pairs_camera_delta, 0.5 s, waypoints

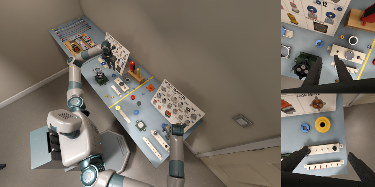R 211 344 975, 1 49 87, 42 79 -45, 128. L -280 -253 1276, 1 50 87, 91 36 -22, 38. Base. Camera 1173, -1 -49 -87

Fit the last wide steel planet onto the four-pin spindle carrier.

R: position x=+0 y=+0 z=+0 rotation rx=+0.1 ry=+0.0 rz=+0.0 | L: position x=+214 y=-27 z=-57 rotation rx=+0.3 ry=+4.1 rz=+7.7 | base forward=+0 left=+0 turn_left=+0.0
